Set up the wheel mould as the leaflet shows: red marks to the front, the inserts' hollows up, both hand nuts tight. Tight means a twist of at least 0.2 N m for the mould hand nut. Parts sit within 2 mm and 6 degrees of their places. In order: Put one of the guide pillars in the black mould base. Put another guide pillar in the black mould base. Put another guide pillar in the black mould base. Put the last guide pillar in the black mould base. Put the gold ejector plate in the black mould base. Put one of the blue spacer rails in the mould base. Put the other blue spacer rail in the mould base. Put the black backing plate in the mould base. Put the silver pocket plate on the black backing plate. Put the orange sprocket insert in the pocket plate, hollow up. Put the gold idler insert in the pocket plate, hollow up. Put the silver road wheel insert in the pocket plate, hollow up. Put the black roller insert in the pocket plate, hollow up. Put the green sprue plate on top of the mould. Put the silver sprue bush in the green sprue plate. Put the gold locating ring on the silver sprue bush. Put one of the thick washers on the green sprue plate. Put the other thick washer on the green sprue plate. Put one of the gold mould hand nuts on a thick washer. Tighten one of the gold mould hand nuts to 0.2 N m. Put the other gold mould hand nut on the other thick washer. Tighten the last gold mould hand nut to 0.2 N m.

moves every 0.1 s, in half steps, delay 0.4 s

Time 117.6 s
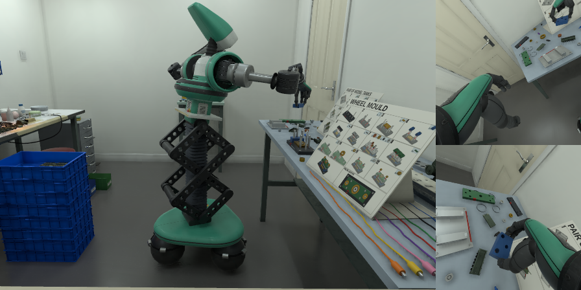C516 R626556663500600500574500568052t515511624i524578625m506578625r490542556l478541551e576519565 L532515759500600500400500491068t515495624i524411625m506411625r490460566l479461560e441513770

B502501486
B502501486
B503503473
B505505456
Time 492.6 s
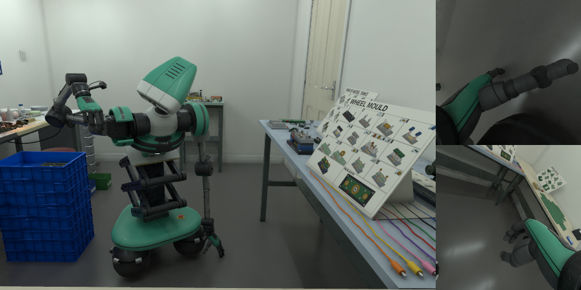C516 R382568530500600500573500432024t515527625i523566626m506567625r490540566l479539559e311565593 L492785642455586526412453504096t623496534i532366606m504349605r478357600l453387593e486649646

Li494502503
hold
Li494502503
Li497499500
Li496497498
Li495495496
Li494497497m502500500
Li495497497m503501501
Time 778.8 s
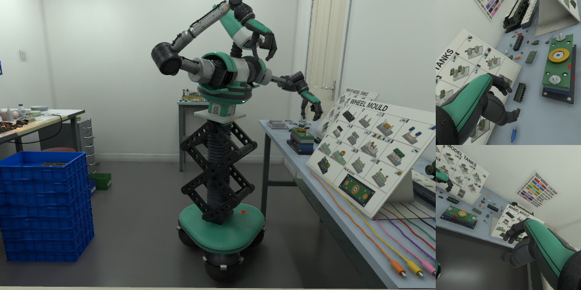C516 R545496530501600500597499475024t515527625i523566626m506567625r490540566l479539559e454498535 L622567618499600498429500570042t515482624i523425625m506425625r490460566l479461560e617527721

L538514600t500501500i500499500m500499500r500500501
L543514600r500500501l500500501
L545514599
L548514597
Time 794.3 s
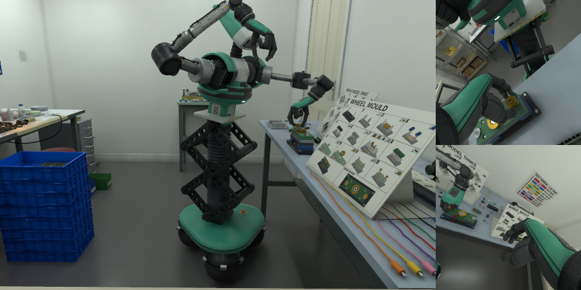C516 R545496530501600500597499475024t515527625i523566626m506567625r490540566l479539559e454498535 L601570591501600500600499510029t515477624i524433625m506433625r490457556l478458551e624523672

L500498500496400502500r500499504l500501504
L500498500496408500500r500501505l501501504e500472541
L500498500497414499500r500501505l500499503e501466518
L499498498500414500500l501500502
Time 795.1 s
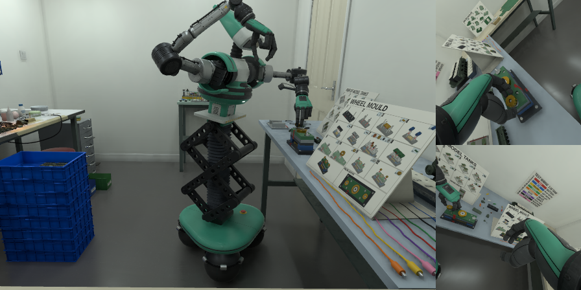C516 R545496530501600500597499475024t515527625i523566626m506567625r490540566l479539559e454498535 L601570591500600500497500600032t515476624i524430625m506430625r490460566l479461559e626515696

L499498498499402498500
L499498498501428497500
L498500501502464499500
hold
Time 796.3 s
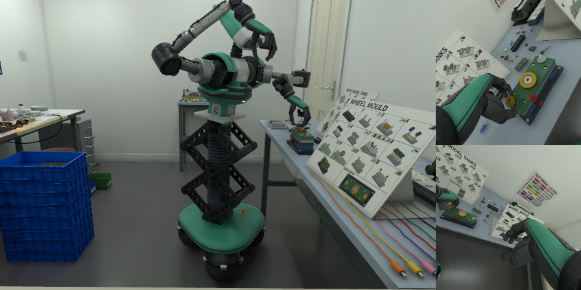C516 R545496530501600500597499475024t515527625i523566626m506567625r490540566l479539559e454498535 L601569591499600499410500544025t515473624i524433625m506433625r490460566l478461560e625519674

L501500502500586500500t503468488i498513495m500512495l501500497e506486579
L503500501502606499500t502466486i498514495m499513494r500500497
L503500501500608500500t501469487r500500497l500500498e499480578
L504498500498604501500t500472488i498513495m499512494r500500497l501500498e497450549
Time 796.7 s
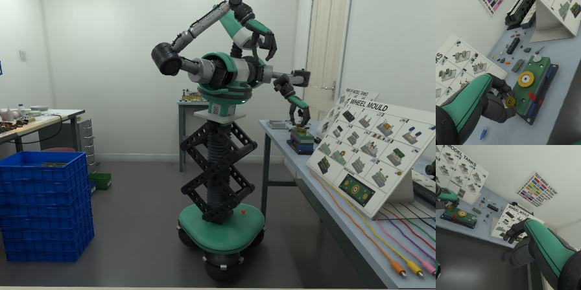C516 R545496530501600500597499475024t515527625i523566626m506567625r490540566l479539559e454498535 L600570591499600500422500563021t516472624i523437625m506436624r490460565l479461559e626518680

L506498499497596499500t499475490i498512496m500511496r500500497l501499498e497448524
L506498499497586499500t498477491i498511496m501510496r500500497l500499498
L505498497498582501500t496479493i498509497m501508497l500500498
L505498497498586501500t496481493i499509497r500499497l500500498
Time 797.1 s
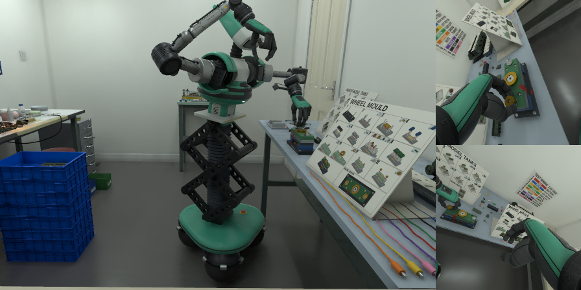C516 R545496530501600500597499475024t515527625i523566626m506567625r490540566l479539559e454498535 L600570591500600501488499599017t518469624i523438625m505436624r490460561l479461556e626512694

L505498497500594500500t495482493i499508497m500507497l500499498
L503498496500600500500t495483494e501530436
L503498496501608502500t495482494r499499499l500499499
L502498495501616502500t496480493i498509497m500509496l500499499e490514398
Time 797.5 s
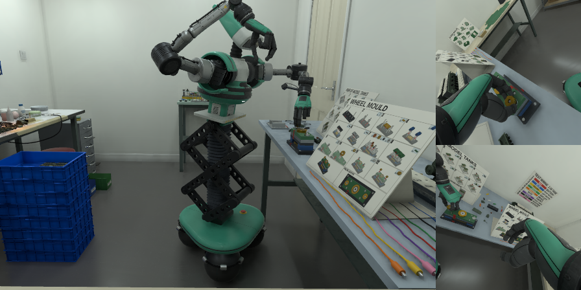C516 R545496530501600500597499475024t515527625i523566626m506567625r490540566l479539559e454498535 L600570592501600500550500587018t518470624i524437625m506436624r490460558l479460553e626512693

L500498496500618500500t497479492i498510497m500510496r499498499
L497498495500614500500t497478492m500511496e475496395
L497498495502600499500i498511497
L495496496502576499500
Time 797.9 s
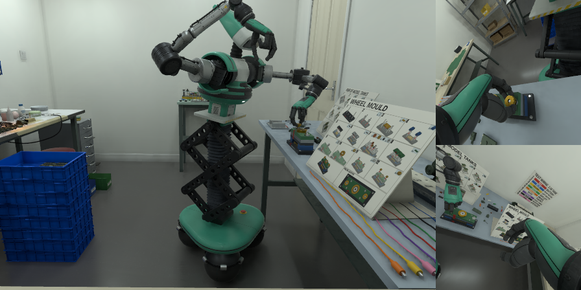C516 R545496530501600500597499475024t515527625i523566626m506567625r490540566l479539559e454498535 L601570592500600500597500526019t517469624i524437624m506435624r490459557l478459551e625517677

L495496496502540499500
Lt496479492i498509497m500510496
Lt496480493
Lt496481493i498508497m500509496
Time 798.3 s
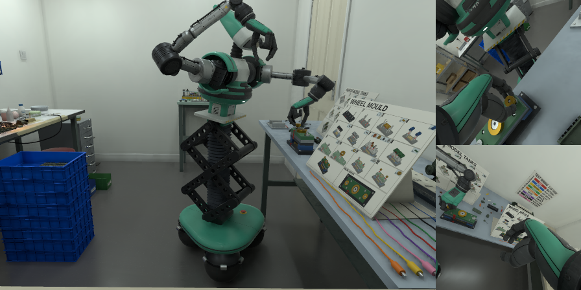C516 R545496530500600500597500475024t515527625i523566626m506567625r490540566l479539559e454498535 L601570592500600499590500456018t516470624i524438625m506435624r490457556l478458551e620517659

Lt498488496i499505498m500506498
Lt500498500i500501500m500501500
Lt500501500i500499500m500499500
Lt500501500i500499500m500499500
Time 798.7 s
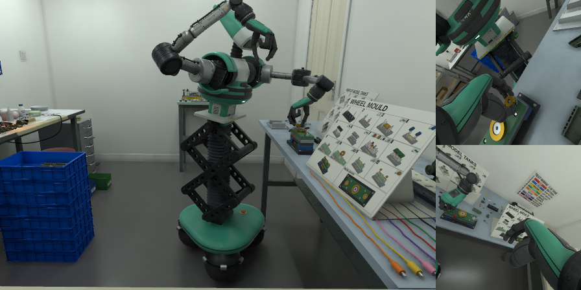C516 R545496530501600500597500475024t515527625i523566626m506567625r490540566l479539559e454498535 L601570592500600500587500452019t516470624i524437625m506435624r490457556l478458551e619517658

L496498497500490500500t499501500i500498500m500498500
L499500498500466500500t499501500i500498500m500497500e510500527
L500500500498442501500t499502499i500497500
L501500502498418501500t499503499e523504572
L501500502498402501500t500502500
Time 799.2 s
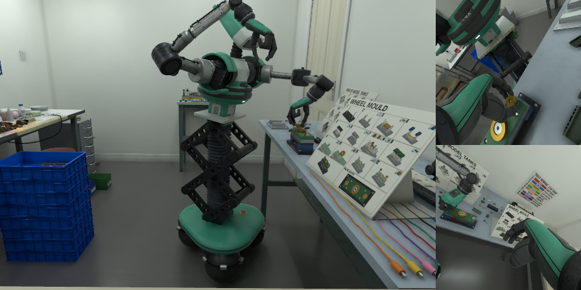C516 R545496530501600500597499475024t515527625i523566626m506567625r490540566l479539559e454498535 L601570591500600500589499454024t517473624i524435625m506434625r490457556l478458551e620517658

L501498502498396501500i500498500r500500503l501502502e520498596
L501498502499396503500t499501500m500499500r500501504l501503503
L501498502499396503500t499501500r500502507l501502506e508482589
L500500500498398501500i499499500r500501504l500501503
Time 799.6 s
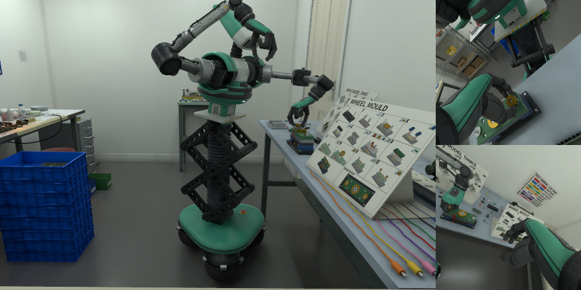C516 R545496530501600500597499475024t515527625i523566626m506567625r490540566l479539559e454498535 L601570591501600500600499509029t516476624i524432625m506431625r490457556l478458551e624517671

L500498500497406499500r500499503l500500502
L500498500497414499500r500500502l500500502e497460540
L498498501498418501500
L498500501498420501500r500500502e498482513
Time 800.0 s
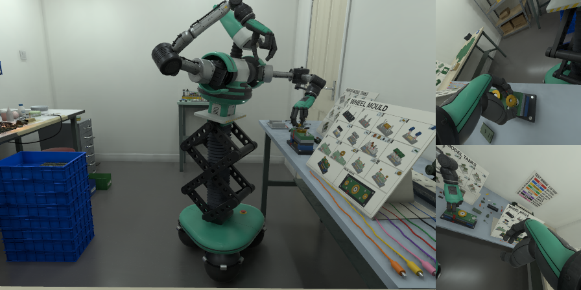C516 R545496530501600500597499475024t515527625i523566626m506567625r490540566l479539559e454498535 L601570591500600501566499576031t515476624i524430625m506430625r490459562l479461556e626514689

L498500501498418501500r500500502l501500502
L500500500497412499500
L499498498499406498500r500501501
L498498496500400500500
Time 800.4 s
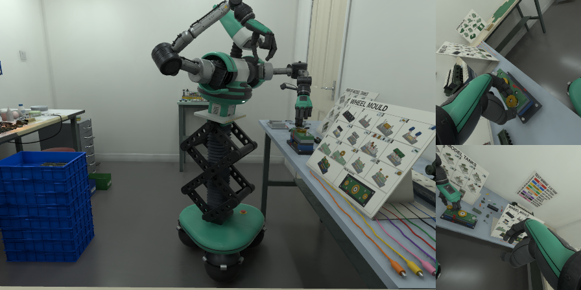C516 R545496530501600500597499475024t515527625i523566626m506567625r490540566l479539559e454498535 L601570591500600501509499600032t515477624i523430625m506430625r490459564l478461558e626507695

L499500498500400500500e500504416
L499498498500408500500
L500498500502424499500
L498500501502456499500
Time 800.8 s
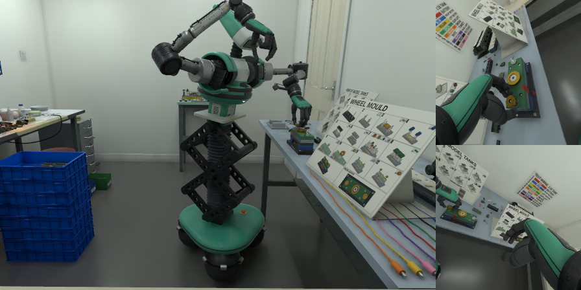C516 R545496530501600500597499475024t515527625i523566626m506567625r490540566l479539559e454498535 L601570591499600500444500583032t515477624i523430625m506430625r490459566l479461560e626509687

hold
L501500502502498499500
hold
hold
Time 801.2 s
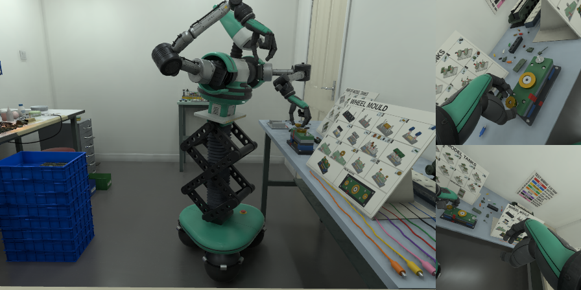C516 R545496530501600500597500475024t515527625i523566626m506567625r490540566l479539559e454499535 L601570591499600499410500543032t515477624i523430625m506430625r490460566l479461560e625510674

hold
Lt500496500i500504500m500504500
hold
Li500504500
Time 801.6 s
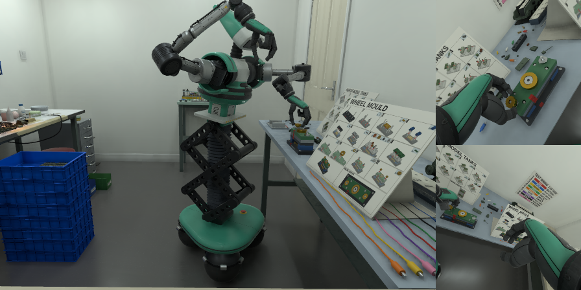C516 R545496530501600500597499475024t515527625i523566626m506567625r490540566l479539559e454499535 L601570591499600499409500542032t515477624i523430625m506430625r490460566l479461560e625511673

L500500500500506500500t500502500i500504500m500504500
L500500500500526500500t500498500i500501500m500501500
L500500500502550499500t501487497i499505498m500505498r500500498l500500498e506488545
L501500502502576499500t503472491i499511496m500511495r500500497l500500497
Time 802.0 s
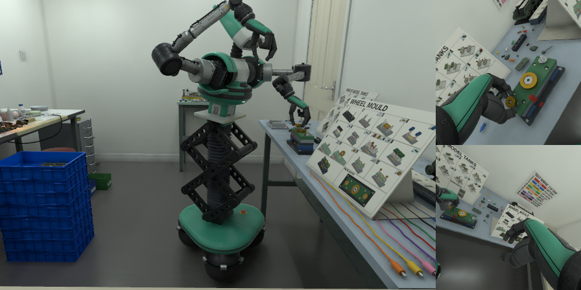C516 R545496530501600500597499475024t515527625i523566626m506567625r490540566l479539559e454499535 L601570591499600499409500542026t515474624i523434625m506434625r490460566l479461560e625510673

L504498503500594500500t503465485i498515494m499515493l501500497e504490587
L505498502500600500500t502467486i498514495r500500497l501499497
L504498500500600500500i498514495m499516493r500500497e497488561
L504498500498592501500t499469487l500500498e495480537
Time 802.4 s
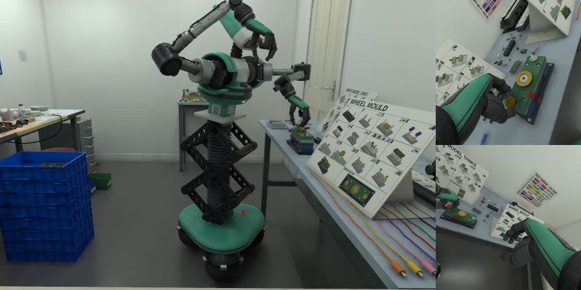C516 R545496530501600500597499475024t515527625i523566626m506567625r490540566l479539559e454498535 L600570591500600501430499571020t517472624i523438624m506436624r490460564l479461558e626509682

L506498499498584501500t498471488i498514496m500514494r500500497l500500498
L506498499498582501500t497473490i498512497m501513495l500500498
L506498499498580501500t497475491i498511497m501511496r500499497l500499498
L505498497498580501500t496478492i499509497m500510496l500499498e503522476
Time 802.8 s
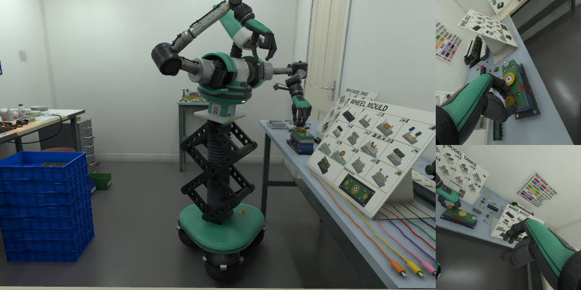C516 R545496530501600500597499475024t515527625i523566626m506567625r490540566l479539559e454498535 L600570591500600501494499600017t519470623i523438624m505437624r490460561l479460555e626506694

L505500497500588500500t495482494i499508498m499508497r500499498
L504500498500598500500t495485495i499506498m500507497r500499498l500499499
L503500496500602500500t495486496l500499499e498528421
L502500495500604500500r500499499
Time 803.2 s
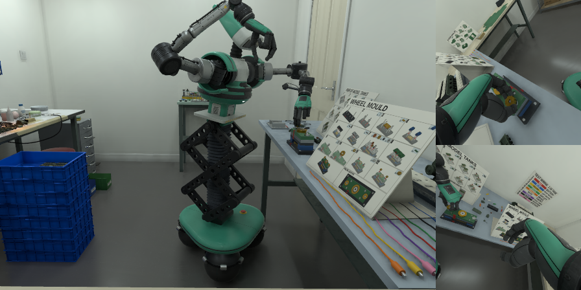C516 R545496530501600500597499475024t515527625i523566626m506567625r490540566l479539559e454498535 L600570592500600500551500586018t518470624i524438625m506436625r490459558l479460552e626509692

L500498496500606500500t496485495m500508497r499499499e485508401
L500498496502606499500t497483495i499507498m499509497
L498500496502596499500t497482494
L498500496502582499500t497481494i498508497m499510496e476492427
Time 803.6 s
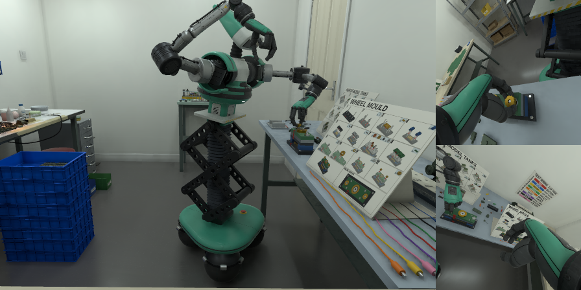C516 R545496530501600500597499475024t515527625i523566626m506567625r490540566l479539559e454498535 L601570592501600499596499529020t517471624i524437625m507436625r490458556l478459551e625515678

L498498496502554499500
L496498497502524499500
Lt498480493i499509497m500510496
Lt498479493i499510497
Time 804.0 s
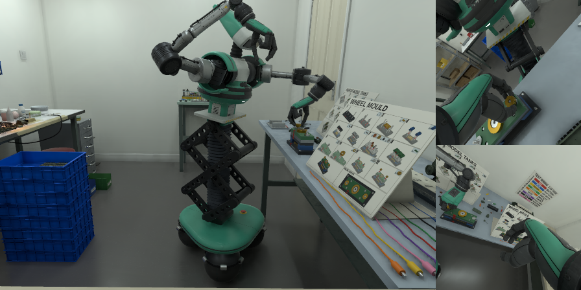C516 R545496530501600500597499475024t515527625i523566626m506567625r490540566l479539559e454498535 L601570592500600499592499460019t516471624i524437625m506436625r489457556l478458551e621515660

Lt498480493i499509497
Lt499491498i499504499m500504499
L496498497500498500500t500501500i499499500m499500500
Lt500501500i499498500m500499500
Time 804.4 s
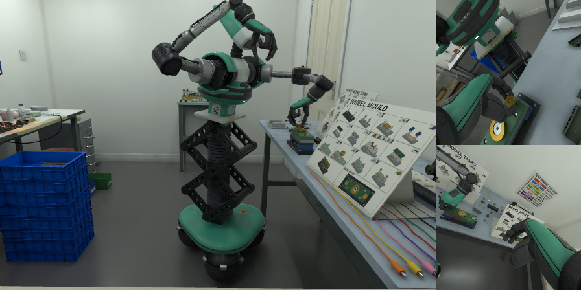C516 R545496530501600500597500475024t515527625i523566626m506567625r490540566l479539559e454498535 L601570592500600499587499451019t516471624i524437624m506436625r489457556l478458551e620514658

L496498497500498500500t499501500i500498500m500498500
L498500496500482500500t499502500i500498500m500498500
L499500498501456502500t499503500i500497500m500496500
L501500502501430502500e520504557
L502500504498410501500r500501501l500501501
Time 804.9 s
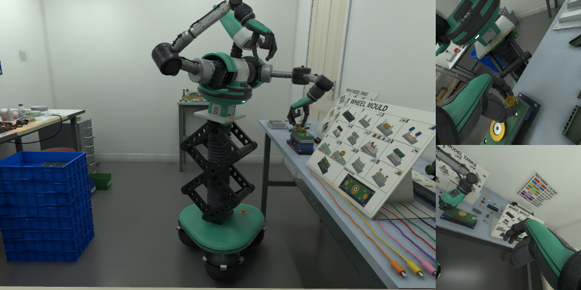C516 R545496530501600500597499475024t515527625i523566626m506567625r490540566l479539559e454498535 L601570591501600499587499452023t517473624i523435625m505435625r489457556l478458551e620514658

L501498502498398501500i500499500r501503503e523496597
L501498502498394501500i500498500m501499500r500502506l501502505
L501500502498394501500l501501504
L500500500498394501500r500500503e504472582
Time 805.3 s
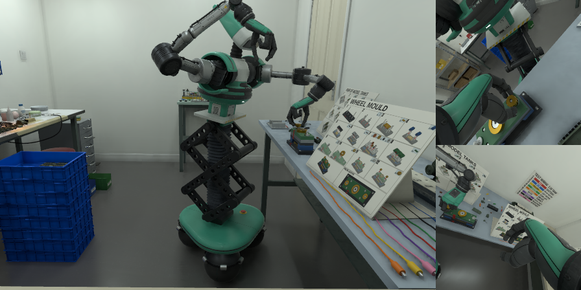C516 R545496530501600500597499475024t515527625i523566626m506567625r490540566l479539559e454498535 L601570591501600500599499488029t516476624i523432625m506431625r489457556l478458551e624515669

L500498500498402501500r500500502l500500502
L500496500496414502500r500500502e495444546
L500498500496420502500r500500502l500500502
L500498500498424501500r500500502
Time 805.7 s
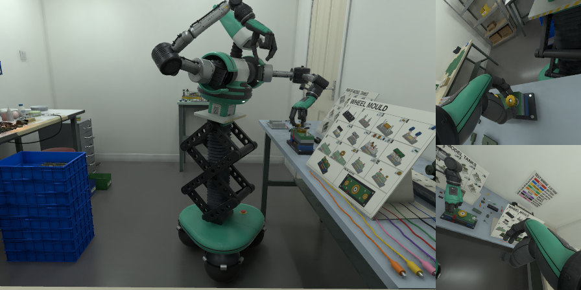C516 R545496530501600500597499475024t515527625i523566626m506567625r490540566l479539559e454498535 L601570591501600501579499562031t516476624i523430625m506430625r490460561l478460555e626512687

L498500501500426500500r500500502l501500502e498490505
L498500501500426500500r500500502e504536498
L500500500500414500500e507546487
L502500499500402500500l500500501
